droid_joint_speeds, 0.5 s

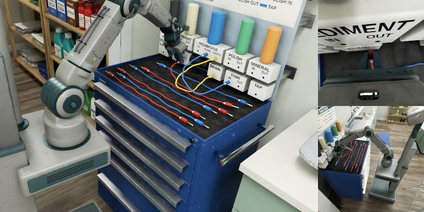R joints -9 37 12 84 -22 33 25, 718 179 47, 48 6 -87, 12 -99 0, 14. Torso joints 508. Base. Camera -207 -839 588, 54 67 -51, 81 -58 8

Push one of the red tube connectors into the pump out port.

[0.00, -0.01, 0.00, 0.02, 0.00, -0.01, 0.00, 1.00, 0.000, 0.000, 0.000, 0.000]
